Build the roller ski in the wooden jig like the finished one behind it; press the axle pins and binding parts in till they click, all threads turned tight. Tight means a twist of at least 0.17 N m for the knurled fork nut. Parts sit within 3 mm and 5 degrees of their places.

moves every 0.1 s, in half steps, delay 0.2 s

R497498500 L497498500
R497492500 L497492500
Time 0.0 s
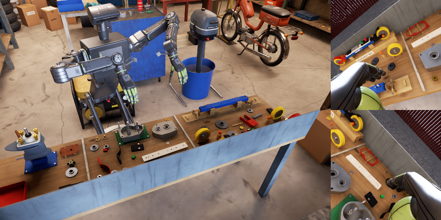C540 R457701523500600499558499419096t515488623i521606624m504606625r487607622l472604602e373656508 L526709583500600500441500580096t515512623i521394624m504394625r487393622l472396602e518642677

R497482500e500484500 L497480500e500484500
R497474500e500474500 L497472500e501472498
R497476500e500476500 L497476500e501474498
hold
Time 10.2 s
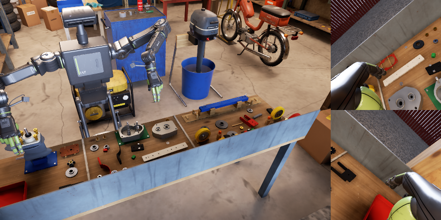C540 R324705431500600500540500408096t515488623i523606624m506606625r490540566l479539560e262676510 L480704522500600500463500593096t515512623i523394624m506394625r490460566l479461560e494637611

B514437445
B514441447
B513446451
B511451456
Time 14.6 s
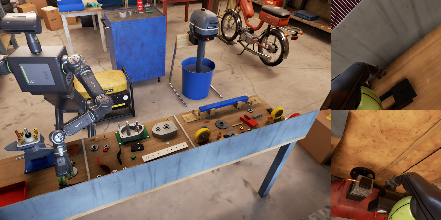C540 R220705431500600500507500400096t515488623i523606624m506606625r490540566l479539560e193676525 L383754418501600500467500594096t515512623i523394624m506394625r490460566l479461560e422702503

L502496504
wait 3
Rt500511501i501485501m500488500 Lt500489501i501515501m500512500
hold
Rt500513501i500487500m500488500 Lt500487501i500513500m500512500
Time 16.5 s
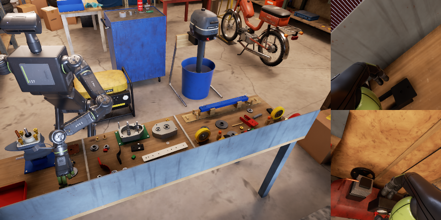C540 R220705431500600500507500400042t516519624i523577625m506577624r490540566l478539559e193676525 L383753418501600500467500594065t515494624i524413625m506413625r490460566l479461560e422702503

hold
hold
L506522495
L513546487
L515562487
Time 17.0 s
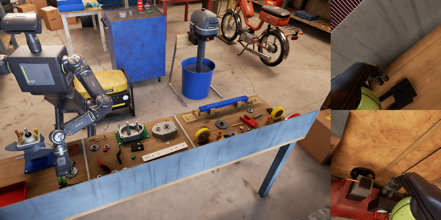C540 R220705431500600500507500400051t515514624i523580625m506580625r490540566l478539560e193676525 L383754418501600500467500594065t515494624i524413625m506413625r490460566l479461560e421702503

L514564488
L509552492497500500500
L504536498
L503518502
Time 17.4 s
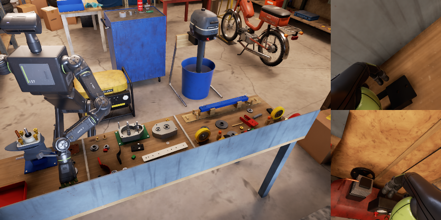C540 R220705431500600500507500400051t515514624i523580625m506580625r490540566l478539560e193676525 L386767415501600500467500594065t515494624i524413625m506413625r490460566l479461560e418707503

hold
hold
Lt500495500i500505500m500505500
hold
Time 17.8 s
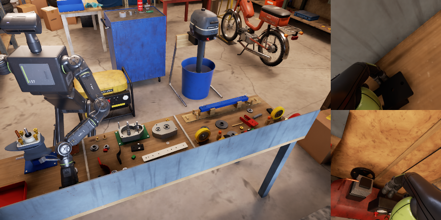C540 R220705431500600500507500400051t515514624i523580625m506580625r490540566l478539560e193676525 L386771414501600499467501594065t515494624i524413625m506413625r490460566l479461560e417708504

L502498501t500495500i500505500
Lt500496500i500505500m500505500
Lt500496500i500505500m500505500
Lt500496500i500505500
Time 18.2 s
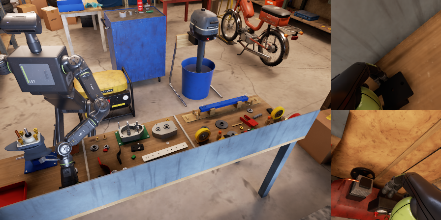C540 R220705431500600500507500400051t515514624i523580625m506580625r490540566l478539560e193676525 L386771414501600499467501594055t515488624i524419625m506418625r490460566l479461560e417708504

Lt500496500i500505500m501504500
Lt500501500i500505500m501504500
Lt500496500i500502500m500501500r500500499
Lt501485498i499505499m500505499r500500497l500500498
Lt502474495i499509498m499509497l500500497
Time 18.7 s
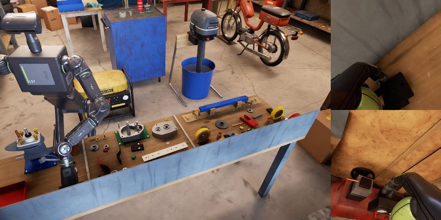C540 R220705431500600500507500400051t515514624i523580625m506580625r490540566l478539560e193676525 L386771414501600499467501594049t515488625i524424625m507424625r490460566l479461560e417708504

Lt502473494i499511498m500511497r500500497
Lt502473494i499514498m499513497r500500497l501500497
Li499515497r500500497
Lr500500497l501499498
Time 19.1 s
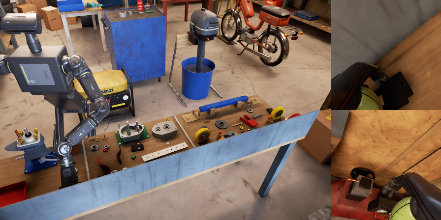C540 R220705431500600500507500400051t515514624i523580625m506580625r490540566l478539560e193676525 L386771414501600499467501594045t515484624i524423625m506423625r490460563l479461557e417708504

Lr500500497l500500498
hold
Lr500499497l500500498
hold
L502494501
L500478503500502500500r500499499l500499499
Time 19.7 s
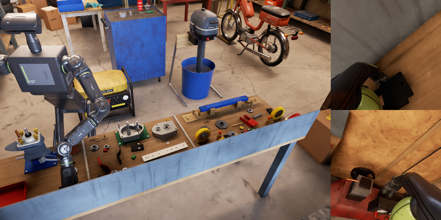C540 R220705431500600500507500400051t515514624i523580625m506580625r490540566l478539560e193676525 L386771414501600499467501594045t515484624i524424625m506424625r490460558l479460553e417708504

L501456508500506500500e518478499
L501432521500514500500e538464509
L505418536500524500500r499499499l500499499
L505410549500530500500
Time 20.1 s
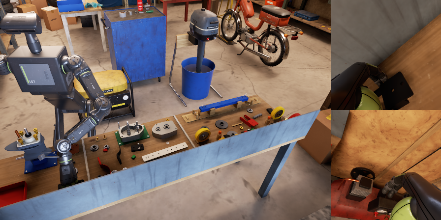C540 R220705431500600500507500400051t515514624i523580625m506580625r490540566l478539560e193676525 L386763416501600499472501596045t515484624i524424625m506424625r490459557l478459552e422704505

L504406556502530501500
L503406558502530501500
L503406558500532500500
L503408558502532501500
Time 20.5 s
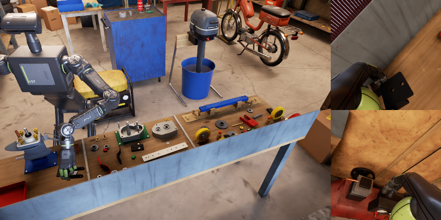C540 R220705431500600500507500400051t515514624i523580625m506580625r490540566l478539560e193676525 L387744427500600499493501600045t515484624i524424625m506424625r490458556l478459551e434695512

L504410556502530501500
L503426548502530501500
L502442537500528500500
L501466521500518500500
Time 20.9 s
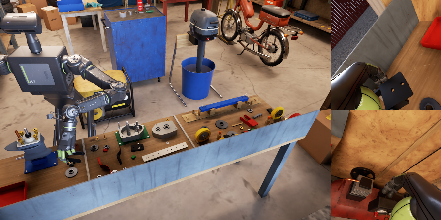C540 R220705431500600500507500400051t515514624i523580625m506580625r490540566l478539560e193676524 L387726439500600500516500599045t515484624i524424625m506424625r490458556l478459551e442687520

hold
hold
hold
L500496503
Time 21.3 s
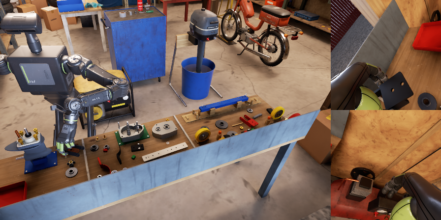C540 R220705431500600500507500400051t515514624i523580625m506580625r490540566l478539560e193676524 L387722441500600500524500597045t515484624i524424625m506424625r490458556l478459551e443686522

L500496503 B499502500
B498507500
B496512500
B494517500
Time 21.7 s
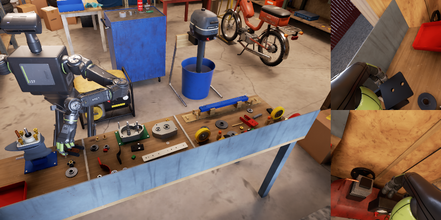C540 R221705431500600500507500400051t515514624i523580625m506580625r490540566l478539560e194676525 L388722441501600500524500597045t515484624i524424625m506424625r490458556l478459551e444686522

B492522500
B490527500
B488531500
B487535501
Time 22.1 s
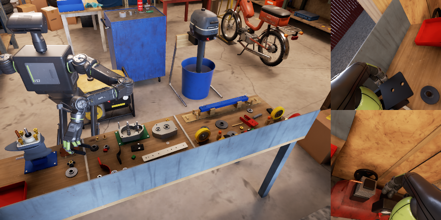C540 R230705435500600500507500400051t515514624i523580625m506580625r490540566l478539560e203676528 L397722445500600500524500597045t515484624i524424625m506424625r490458556l478459551e454685526

B486539501
B484543501
B483547500
B482551500
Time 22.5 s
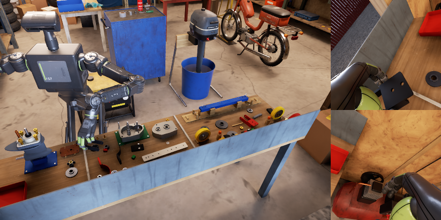C540 R247705441500600500507500400051t515514624i523580625m506580625r490540566l478539560e220676535 L414722452501600500524500597045t515484624i524424625m506424625r490458556l478459551e470685533

B480555500
B479557501
B478559501
B478562501
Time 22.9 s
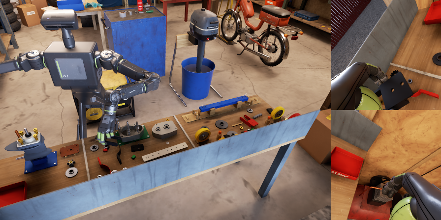C540 R271705450500600500507500400051t515514624i523580625m506580625r490540566l478539560e243676544 L437722461500600500523500597045t515484624i524424625m506424625r490458556l478459551e493685542

Li498514498m500513496r500499499 B477564501
B476567501
B475568501
B475569501
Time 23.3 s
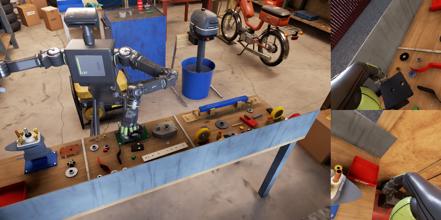C540 R298705461500600500507500400051t515514624i523580625m506580625r490540566l478539560e271676554 L465722472500600500523500597045t515484624i523424625m506424625r490457556l478459551e521686553

B475569501
B474570500
B474571500
B475571501
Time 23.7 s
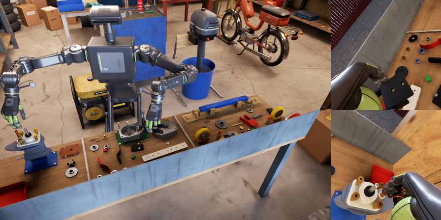C540 R329705472500600500507500400051t515514624i523580625m506580625r490540566l478539560e301676566 L496722484500600500523500597045t515484624i523424626m506424625r490457556l478459551e551686565

B475569501
B475568501
B475567501
B476566501
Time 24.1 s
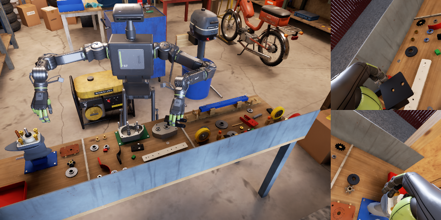C540 R359705484500600500508500400051t515514624i523580625m506580625r490540566l478539560e331676577 L526722496500600500523500597045t515484624i523424626m506424625r490457556l478459551e581686577

B477564500
B478561500
B478559501
B479556501
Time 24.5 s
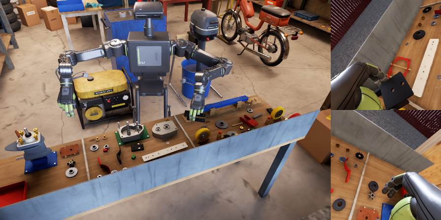C540 R387705495500600500508500400051t515514624i523580625m506580625r490540566l478539560e359676588 L554722507500600500523500597045t515484624i523424626m506424625r490457556l478459551e608686588

B481553501
B482550500
B483546500
B485542500
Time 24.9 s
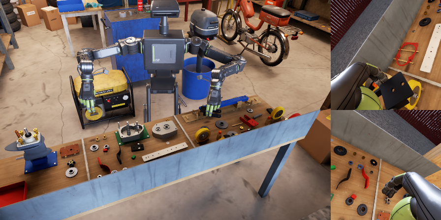C540 R411705504500600500508500400051t515514624i523580625m506580625r490540566l478539560e382676597 L577722517500600500522500597045t515484624i523424626m506424625r490457556l478459551e632686598

B487538501
B488534501
B489529500
B491525500
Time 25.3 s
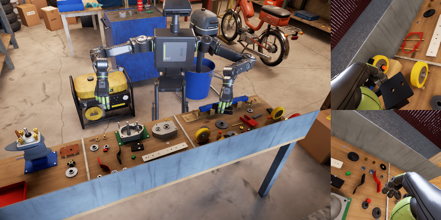C540 R428705511500600500508500400051t515514624i523580625m506580625r490540566l478539560e399676603 L594722523500600500522500598045t515484624i523424626m506424625r490457556l478459551e648686605

B493520500
L496496502500500500500 B494515500
B496510500
B498506500
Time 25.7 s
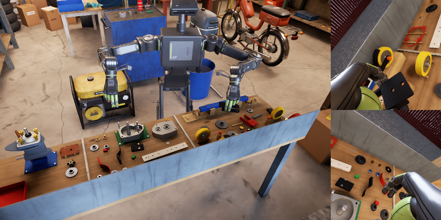C540 R437705515500600500508500400051t515514624i523580625m506580625r490540566l478539560e408676607 L603722527500600500522500597045t515484624i523424626m506424625r490457556l478459551e657686609

hold
hold
hold
hold
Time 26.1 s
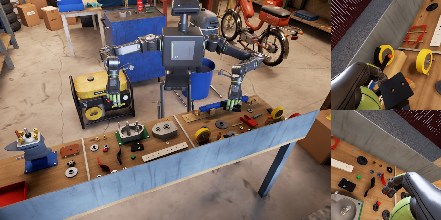C540 R438705515500600500508500400051t515514624i523580625m506580625r490540566l478539560e409676608 L604722528500600500522500597045t515484624i523424626m506424625r490457556l478459551e659686609

hold
L503498502
hold
Lt501473494i500514497
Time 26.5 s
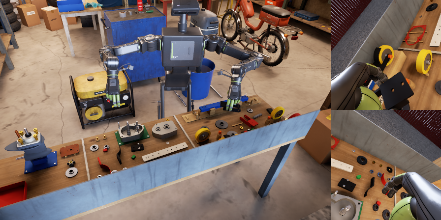C540 R438705515500600500508500400051t515514624i523580625m506580625r490540566l478539560e409676608 L604722528500600500522500597045t515484624i523424626m506424625r490457556l478459551e659686609

hold
hold
R490522497 L491502515500530500500
R476548492 L479506527500562500500
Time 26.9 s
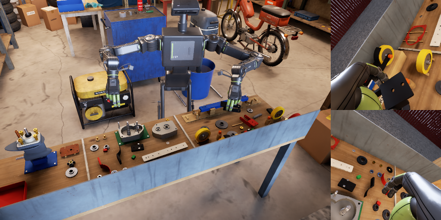C540 R438705515500600500508500400051t515514624i523580625m506580625r490540566l478539560e409676608 L604722528500600500522500597045t515484624i525424625m506424625r490457556l478459551e659686609

R466568489 L473510535497572500500
R461578485 L468512538497574500500
R459582484 L464514543500574500500
R459584484 L462516546500574500500
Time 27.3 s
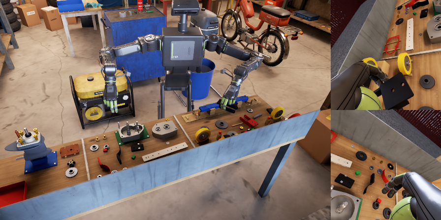C540 R431719512500600500508500400051t515514624i523580625m506580625r490540566l478539560e409680609 L599725534500600500566500575045t514484624i525424625m506424625r490457556l478459551e660686612

R459584484 L462516546500574500500
R461582485 L461516548500574500500
R461580485 L461516548500574500500
R463574486 L462516546500572500500e476512466
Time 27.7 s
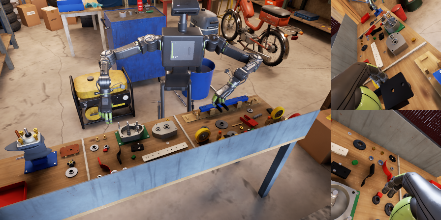C540 R422737508500600501508501400051t515514624i523580625m506580625r490540566l478539560e411686607 L590729544500600500596499529045t514484624i525424625m506424625r490457556l478459551e657690608

R469562488 L462518546500572500500t503473494i498513498
R479546491497502500500 L461516548499574502500
R490524497 L462518549500574500500
L463520548498574499500
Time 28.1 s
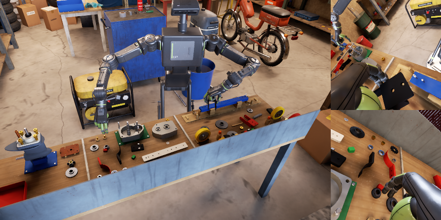C540 R415752505500600500508500400051t515514624i523580625m506580625r490540566l478539560e414691604 L581733554500600500597500474045t515484624i524424626m506424625r490457556l478459551e651693601

R500496503 L465522546500572500500
L467528543500572500500e452514458
L472536536500574500500
L479542527500570500500
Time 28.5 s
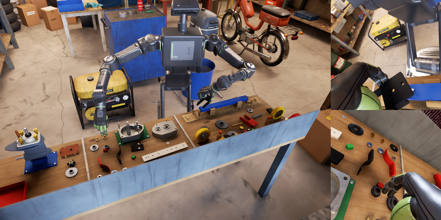C540 R414753505500600499508499400051t515514624i523580625m506580625r490540566l478539560e414692604 L573738563501600500569500427045t515484624i524424626m506424625r490457556l478459551e642697592

L488548516500548500500
L497550508500524500500
L502532504
L503510502499502502500
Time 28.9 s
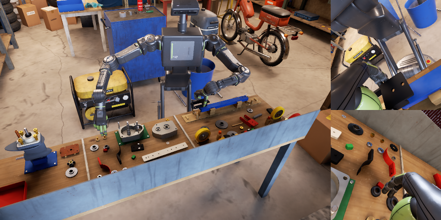C540 R414753505500600500508499400051t515514624i523580625m506580625r490540566l478539560e414692604 L570749567501600500537500407045t515484624i524424626m506424625r490457556l478459551e634702587

hold
hold
L500496503
L498498503501498498500
L496498502502498497500
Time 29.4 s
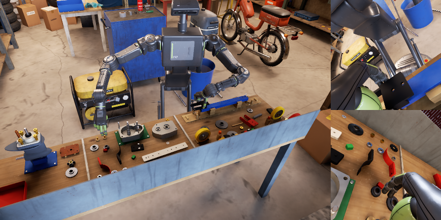C540 R414753505500600499507499400051t515514624i523580625m506580625r490540566l478539560e414692604 L570750567500600500536500407045t515484624i524424626m506424625r490457556l478459551e633703588

L496500502
L499502502501500498500
L503506502
L503508502
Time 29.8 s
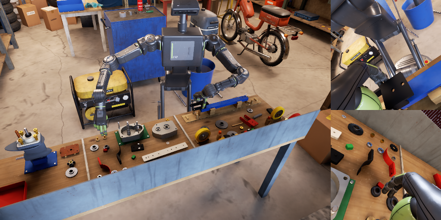C540 R414753505500600500507499400051t515514624i523580625m506580625r490540566l478539560e414692604 L569751567502600501537500407045t515484624i524424626m506424625r490457556l478459551e632703587

L503510502
L502508501
L502508501
L500508503
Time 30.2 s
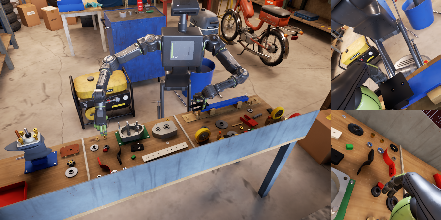C540 R414753505500600499508499400051t515514624i523580625m506580625r490540566l478539560e414692604 L569753567502600502537500407045t515484624i524424626m506424625r490457556l478459551e632704587

L500508503
L502508501
L502510501
L503510502
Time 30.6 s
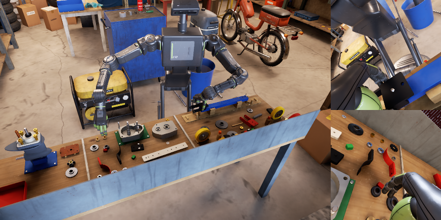C540 R414753505500600499508499400051t515514624i523580625m506580625r490540566l478539560e414692604 L569755567502600502537501407045t515484624i524424626m506424625r490457556l478459551e631705587

L502508504
L502508501
L502508501
L500508503
